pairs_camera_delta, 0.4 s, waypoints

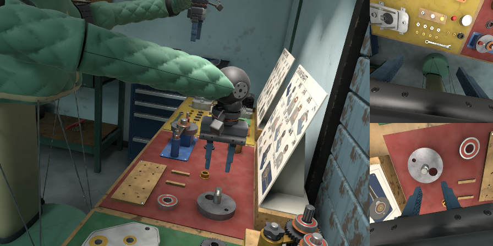R 84 107 790, -11 93 35, -99 -14 8, 40. L 47 -367 1330, -11 93 35, -19 32 -93, 110. Base. Camera 475, 11 -93 -35

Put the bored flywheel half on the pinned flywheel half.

R: position x=+3 y=+34 z=-18 rotation rx=-0.7 ry=+4.5 rz=+1.4 | L: position x=+0 y=+0 z=+0 | base forward=+0 left=+0 turn_left=+0.0
